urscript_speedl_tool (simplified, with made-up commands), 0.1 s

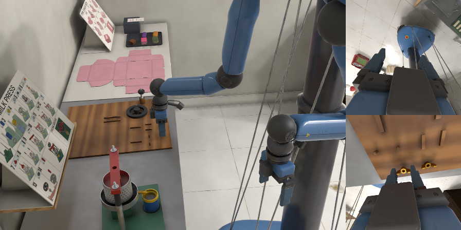R -104 1075 1448, 0 100 0, -10 0 100, 38. L 252 870 859, 0 100 0, -39 0 92, 94. Base. Camera 1115, -3 57 82, 100 5 0

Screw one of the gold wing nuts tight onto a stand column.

right: speedl(in_tool([0.050, -0.151, -0.117, -0.01, 0.00, -0.25]), a=5)
right: rq_move(180)
left: speedl(in_tool([0.000, 0.000, 0.000, 0.00, 0.00, 0.00]), a=5)
left: rq_move(0)
set_base([0.000, 0.000, 0.00])
